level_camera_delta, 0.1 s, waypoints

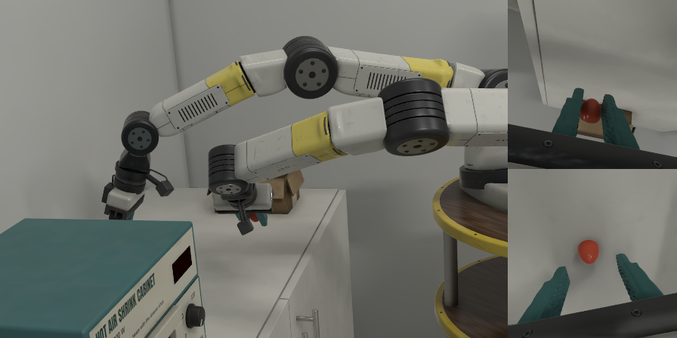R -339 586 1512, -33 94 6, -17 0 -99, 63. L -45 558 1549, 13 64 75, -98 0 17, 25. Camera 642, -2 28 96, 100 8 0

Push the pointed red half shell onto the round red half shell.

R500519501498500499500 L500500500500499499491
